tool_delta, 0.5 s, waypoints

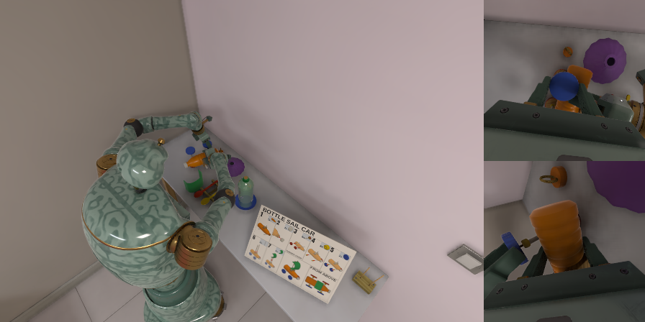R -207 1166 1017, -43 63 65, 29 78 -56, 64. L -201 1095 1061, 24 96 15, 54 0 -84, 52. Base. Camera 1230, 0 76 65, 100 0 0

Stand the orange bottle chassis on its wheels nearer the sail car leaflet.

R500500500500500500497 L499500504500500500498 B500500500
